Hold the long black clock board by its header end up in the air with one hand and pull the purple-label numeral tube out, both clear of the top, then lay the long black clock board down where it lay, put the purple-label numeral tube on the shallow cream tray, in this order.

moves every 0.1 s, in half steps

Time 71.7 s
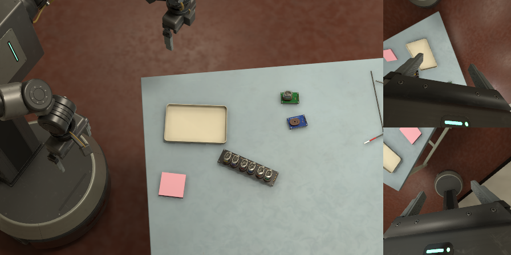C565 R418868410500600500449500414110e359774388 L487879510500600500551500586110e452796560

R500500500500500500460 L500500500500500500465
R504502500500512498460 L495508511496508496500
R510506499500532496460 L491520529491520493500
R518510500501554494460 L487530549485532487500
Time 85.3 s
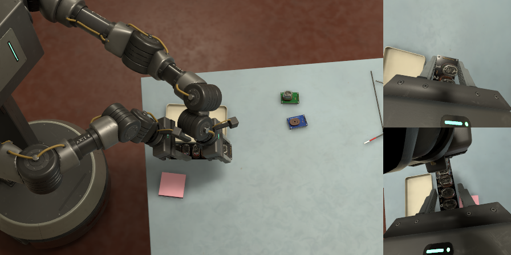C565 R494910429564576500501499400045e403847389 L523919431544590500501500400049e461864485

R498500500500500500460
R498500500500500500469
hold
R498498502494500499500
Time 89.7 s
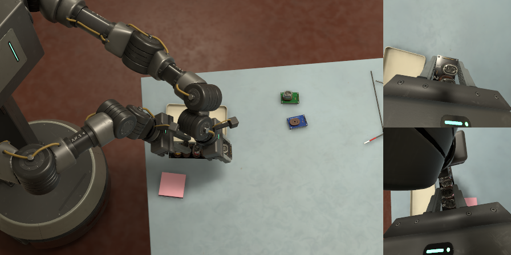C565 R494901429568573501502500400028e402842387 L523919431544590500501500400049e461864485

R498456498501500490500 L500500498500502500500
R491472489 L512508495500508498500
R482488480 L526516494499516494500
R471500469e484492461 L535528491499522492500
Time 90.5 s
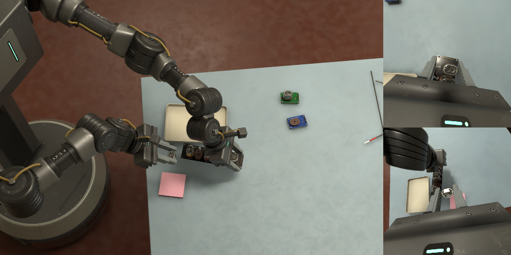C565 R482897417571570501502500400028e394839371 L532932428551586490481500402049e462871489

R456502454500502502500e467494451 L504552498500504498500
R460500458e470490459 L500544498
R464500463 L498534498
R471500471 L498526500
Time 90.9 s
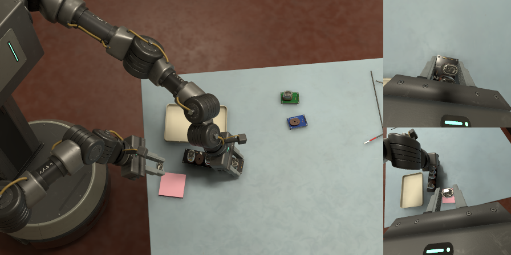C565 R475897409571571501501500400028e387838362 L532941428551586490480500402049e461876488

R478500476 L498518500
hold
R496498496 L498502500
hold
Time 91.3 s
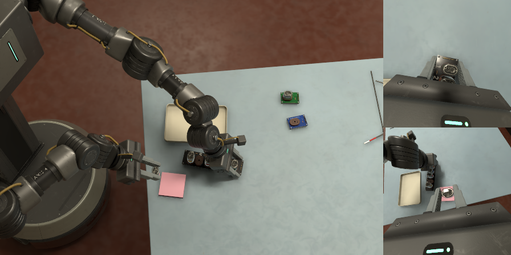C565 R472897407571571501501500400028e385839359 L532942427551586490480500402049e460877488

R500500500 L500502502
hold
L500502502500500500519
hold
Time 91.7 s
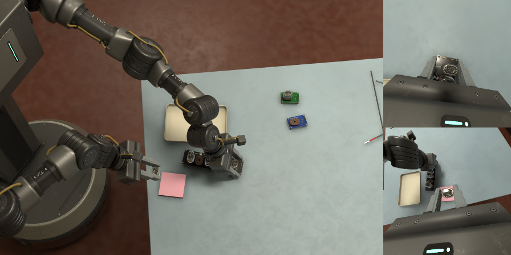C565 R472897406571571501501500400028e385839359 L532942428551585490480500402051e460877488

hold
L500502498
hold
hold
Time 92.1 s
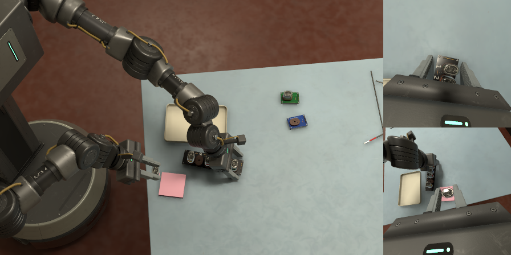C565 R472897407571571501501500400028e385839359 L532942428551585490480500402068e460877488

L488498501
L464492505
L445488511
L435490514
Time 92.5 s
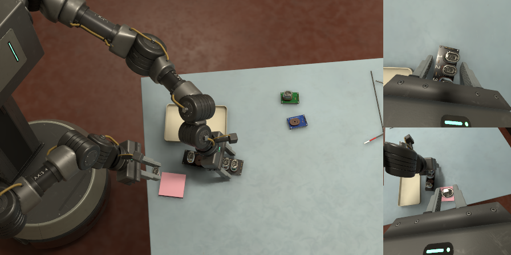C565 R473897406571571501501500400028e385839359 L524941429551585489480500402068e462881494

L435496514
L441500512
L451504511e489536513
L461506510e489530509
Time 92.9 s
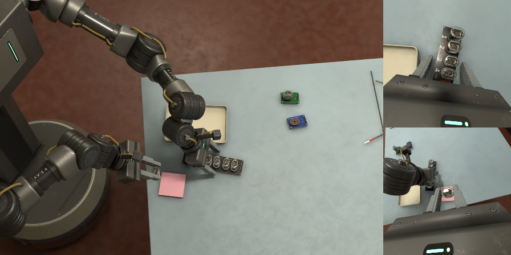C565 R472897406571571501501500400028e385839359 L513941431551585489480500402068e461888500

L471506507
L478506504
L486508501
hold
